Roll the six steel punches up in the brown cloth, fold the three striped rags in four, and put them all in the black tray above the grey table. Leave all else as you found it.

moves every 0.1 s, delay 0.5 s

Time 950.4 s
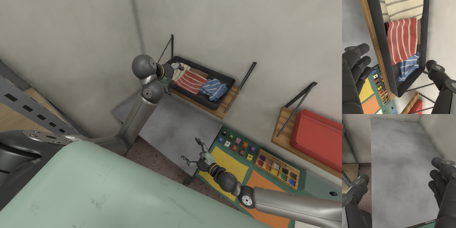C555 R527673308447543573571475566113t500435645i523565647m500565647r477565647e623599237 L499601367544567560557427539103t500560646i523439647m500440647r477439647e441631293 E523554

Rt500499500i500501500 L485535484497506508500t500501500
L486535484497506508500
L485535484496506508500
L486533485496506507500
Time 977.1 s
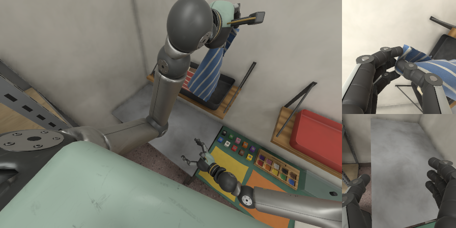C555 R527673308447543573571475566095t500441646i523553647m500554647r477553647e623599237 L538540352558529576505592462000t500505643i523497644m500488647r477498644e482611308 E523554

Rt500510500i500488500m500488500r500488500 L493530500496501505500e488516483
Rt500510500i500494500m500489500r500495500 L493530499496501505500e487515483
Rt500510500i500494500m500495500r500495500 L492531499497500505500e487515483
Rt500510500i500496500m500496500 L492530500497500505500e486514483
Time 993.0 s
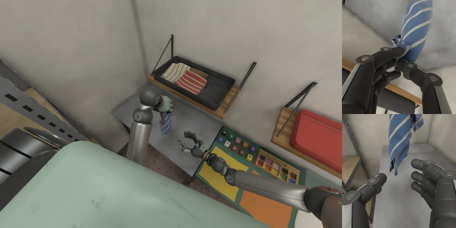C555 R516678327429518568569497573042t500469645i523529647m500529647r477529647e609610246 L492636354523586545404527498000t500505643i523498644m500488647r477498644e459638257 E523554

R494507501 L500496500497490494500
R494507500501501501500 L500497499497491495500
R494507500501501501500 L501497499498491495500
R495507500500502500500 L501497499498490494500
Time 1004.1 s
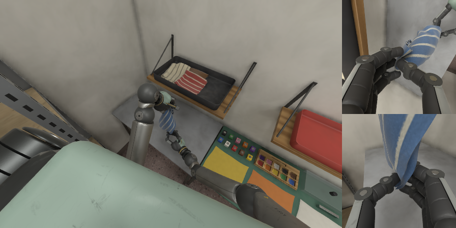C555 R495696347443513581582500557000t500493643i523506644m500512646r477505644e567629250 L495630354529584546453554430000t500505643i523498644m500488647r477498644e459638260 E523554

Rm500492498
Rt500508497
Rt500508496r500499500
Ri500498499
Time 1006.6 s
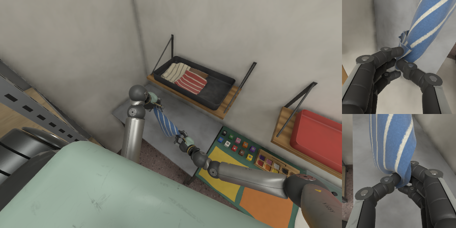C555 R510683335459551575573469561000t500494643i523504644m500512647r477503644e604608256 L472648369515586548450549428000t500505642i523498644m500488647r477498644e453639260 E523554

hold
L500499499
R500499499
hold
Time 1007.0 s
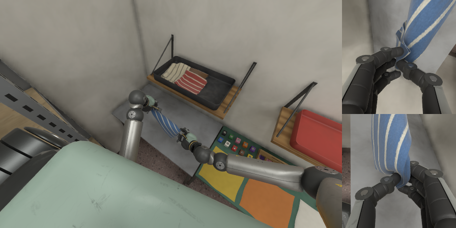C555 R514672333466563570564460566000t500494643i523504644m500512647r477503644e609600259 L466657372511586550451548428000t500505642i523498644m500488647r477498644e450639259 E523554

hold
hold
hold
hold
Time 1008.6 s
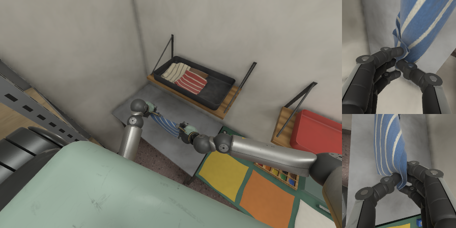C555 R514659335473572564550454573000t500494643i523505645m500512647r477503644e608591268 L465669371509584553453551428000t500505642i523498644m500488647r477498644e445639252 E523554

R493481508499496499500 L510518486503500497500
R492482509499496499500 L511517486503500497500
R491481510499495499500 L512518486504500498500i500501500
R492483509499496499500e494485511 L510517487504500498500
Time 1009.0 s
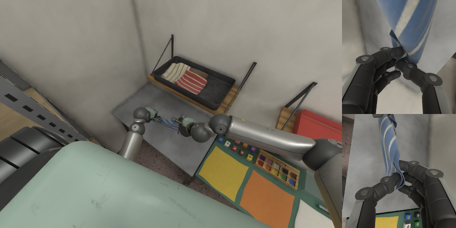C555 R512649337476578558538452579000t500494643i523505645m500512647r477503644e602585276 L466679369508582556455553428000t500505642i523498644m500488647r477498644e442638247 E523554

R495489505500498500500e497490506 L506511491t500493497
R499495500
hold
hold
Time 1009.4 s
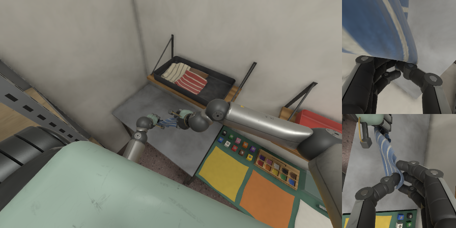C555 R508641342474579556531452582000t500494643i523505644m500512647r477503644e598581281 L470687364511579560457559431000t500505642i523497644m500488647r477498644e443637240 E523554

hold
hold
Lr500501500
hold
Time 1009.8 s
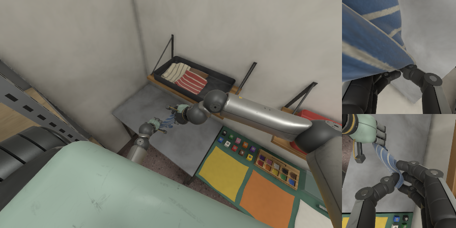C555 R506638344473580554529453583000t500494643i523505644m500512647r477503644e597578283 L473691361512577563458561433000t500504642i523496645m500488648r477498644e444637237 E523554

L498501499t500498498i500499500m500507497r500497501
L497500498t500510502i500488502m500496499r500486503
L496500497t500522502i500480502m500486499r500476503
L496500497t500524502i500480501m500485499
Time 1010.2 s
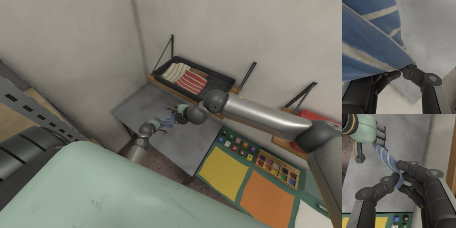C555 R506638344473579554529453583000t500494643i523505644m500512647r477503644e597578283 L473691361512577563458561433000t500504642i523496645m500488648r477498644e443637237 E523554

Ri500498500 L496499497501500499500t500525501i500483500m500486499r500485500
L495498496502499497500t500513501i500492500m500493500r500492500
L492497493503497494500t500505500
Rr500499500 L488496491504495490500
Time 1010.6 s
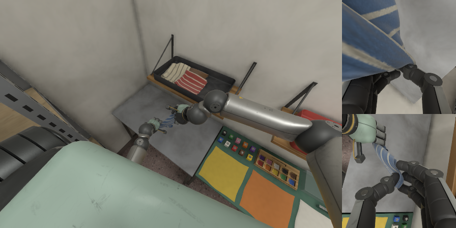C555 R506638344473579554529453583000t500494643i523505644m500512647r477503644e597578283 L472691360512577563458561433002t500507643i523490646m500487647r477492646e443637236 E523554

L486495489505494488500t500499500
L485496488506493488500
Rm500490497 L485496488506493487500
L486495488506494487500
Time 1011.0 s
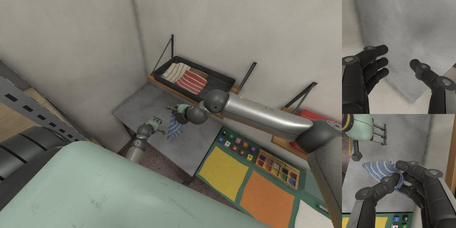C555 R506638344473579555529453583000t500494643i523504645m500512647r477503644e597578283 L470691359514576564461564433041t500531645i523472647m500472646r477473647e443636233 E523554

L491496491504496491500
Rt500509496i500498499 L497499496
hold
Rm500490496
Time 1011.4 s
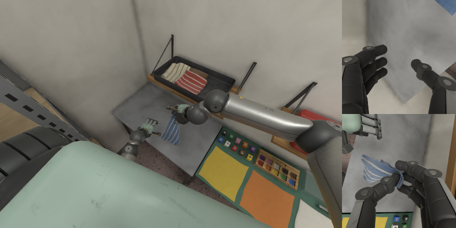C555 R506638344473579554529453583000t500494643i523503645m500512647r477502644e597578283 L464689355520567571480574436041t500530645i523472647m500472647r477472647e443633224 E523554

L500499499
hold
hold
hold
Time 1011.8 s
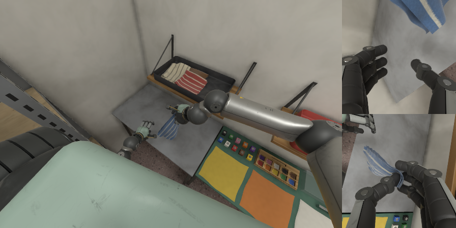C555 R507638344473579554529453583000t500495643i523503644m500512648r477502644e598578283 L461688352523562575491578439041t500530645i523472647m500472647r477472647e443631221 E523554

hold
hold
hold
hold
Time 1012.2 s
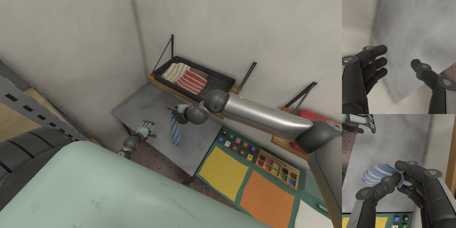C555 R507638344473579554529453583000t500495643i523503644m500512648r477502644e597578283 L461688352523562575491578438041t500530645i523472647m500472647r477472647e443631221 E523554

hold
hold
hold
hold
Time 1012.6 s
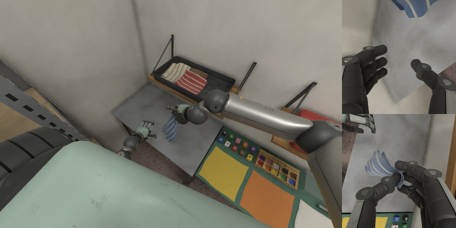C555 R507638344473579554529453583000t500495643i523503644m500512648r477502644e597578283 L461688352523562575491578438041t500530645i523472647m500472647r477472647e443631221 E523554

hold
hold
hold
hold
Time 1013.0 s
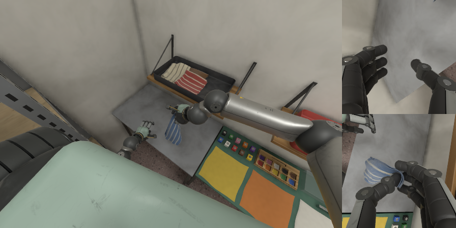C555 R507638344473579554529453583000t500495643i523503644m500512648r477502644e597578283 L461688352523562575491578438041t500530645i523472647m500472647r477472647e443631221 E523554

hold
hold
hold
hold
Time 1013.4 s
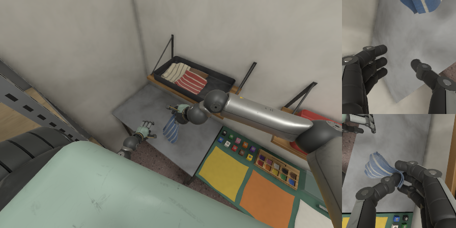C555 R507638344473579554529453583000t500495643i523503644m500512648r477502644e597578283 L461688352523562575491578438041t500530645i523472647m500472647r477472647e443631221 E523554

hold
hold
hold
hold
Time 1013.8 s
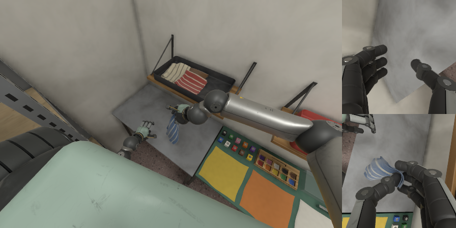C555 R507638344473579554529453583000t500495643i523503644m500512648r477502644e597578283 L461688352523562575491578438041t500530645i523472647m500472647r477472647e443631221 E523554

hold
hold
hold
hold
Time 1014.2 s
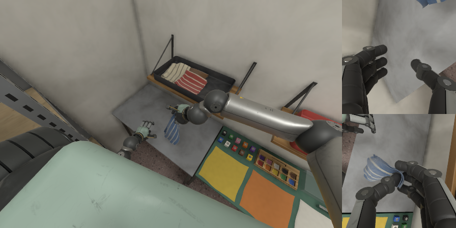C555 R507638344473579554529453583000t500495643i523503644m500512648r477502644e597578283 L461688352523562575491578438041t500530645i523472647m500472647r477472647e443631221 E523554

hold
hold
hold
hold
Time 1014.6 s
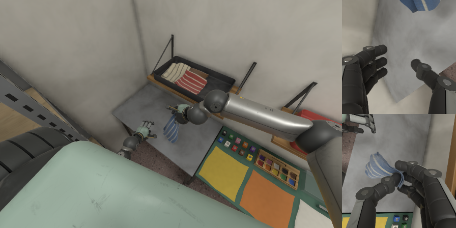C555 R507638344473579554529453583000t500495643i523503644m500512648r477502644e597578283 L461688352523562575491578438041t500530645i523472647m500472647r477472647e443631221 E523554

hold
hold
hold
hold
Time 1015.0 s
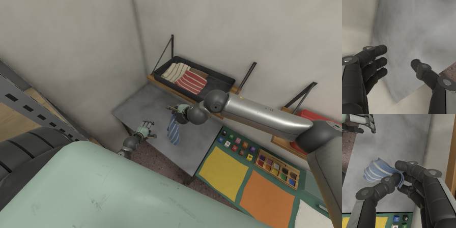C555 R507638344473579554529453583000t500495643i523503644m500512648r477502644e597578283 L461688352523562575491578438041t500530645i523472647m500472647r477472647e443631221 E523554

hold
hold
hold
hold
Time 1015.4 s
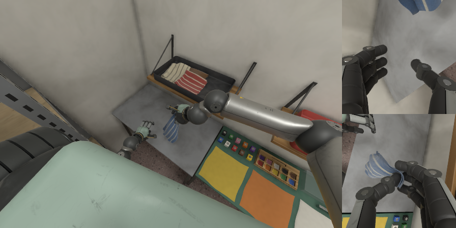C555 R507638344473579554529453583000t500495643i523503644m500512648r477502644e597578283 L461688352523562575491578438041t500530645i523472647m500472647r477472647e443631221 E523554

hold
hold
hold
hold
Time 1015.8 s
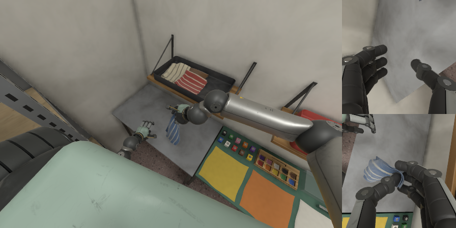C555 R507638344473579554529453583000t500495643i523503644m500512648r477502644e597578283 L461688352523562575491578438041t500530645i523472647m500472647r477472647e443631221 E523554

hold
hold
hold
hold
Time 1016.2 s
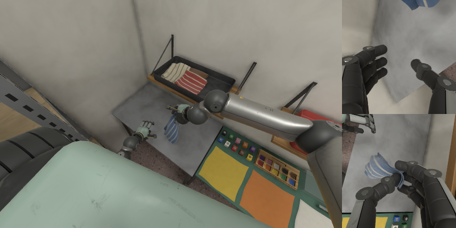C555 R507638344473579554529453583000t500495643i523503644m500512648r477502644e597578283 L461688352523562575491578438041t500530645i523472647m500472647r477472647e443631221 E523554

hold
hold
hold
hold
